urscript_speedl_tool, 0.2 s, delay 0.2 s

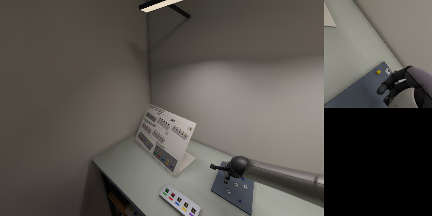R 302 517 408, -6 100 3, 46 1 89, 15, tips 14 20 91, 14 58 92, 6 37 62, -8 34 55. Base. Camera 562, 0 36 93, 100 0 0

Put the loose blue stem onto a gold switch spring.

speedl(in_tool([-0.144, 0.092, 0.023, 0.00, 0.04, -0.04]), a=5)
rq_move(207)
set_thumb([0.000, 0.000, 0.000])
set_index([0.000, 0.000, 0.000])
set_middle([0.000, 0.000, 0.000])
set_ring([0.000, 0.000, 0.000])
set_base([0.000, 0.000, 0.00])
